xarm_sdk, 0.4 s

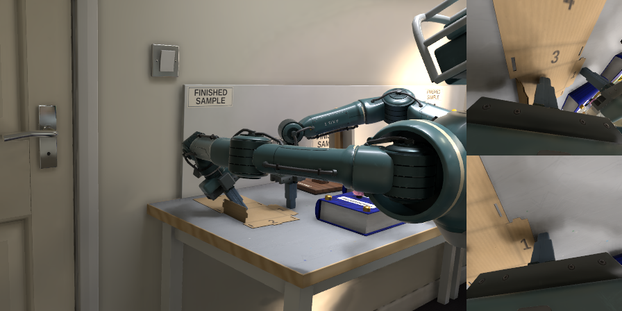R 526 -12 13, -1 -9 -100, -10 -99 9, 0. L 565 139 16, -32 -52 -79, -18 -79 59, 0. Base. Camera -401 1024 404, 74 -65 -19, -65 -76 5
right.set_servo_cartesian([526.5, -12.0, 12.8, 174.8, 0.1, -5.9])
right.set_gripper_position(0)
left.set_servo_cartesian([564.6, 139.3, 16.4, 143.1, 9.1, -19.4])
left.set_gripper_position(0)
base.move(0.0, 0.0, 0.0)

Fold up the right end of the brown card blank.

right.set_servo_cartesian([527.5, 3.7, 12.9, 174.9, 0.2, -5.8])
right.set_gripper_position(3)
left.set_servo_cartesian([562.7, 139.5, -2.6, 144.3, 10.0, -19.0])
left.set_gripper_position(3)
base.move(0.1, 0.0, 0.0)
